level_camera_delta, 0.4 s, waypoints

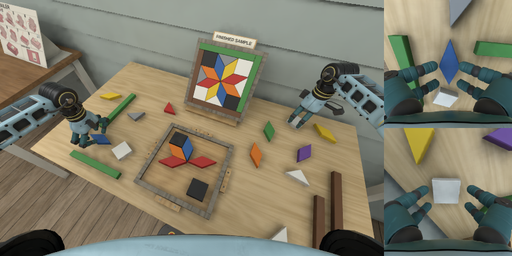R 453 529 417, -1 100 -1, -77 -1 -64, 65, tips 19 -41 125, 19 41 125, -19 41 125, -19 -41 125. L -374 537 330, 0 100 0, 38 0 93, 31, tips 19 24 109, 19 -23 109, -19 -23 109, -19 24 109. Base. Head 0 55. Camera 568, 0 82 57, 100 0 0

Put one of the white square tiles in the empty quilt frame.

R503505504501504499499t500501500i500500500m500500500r500500500 L500500500500500500501t500500501i500500500m500500500r500500500 B500500500
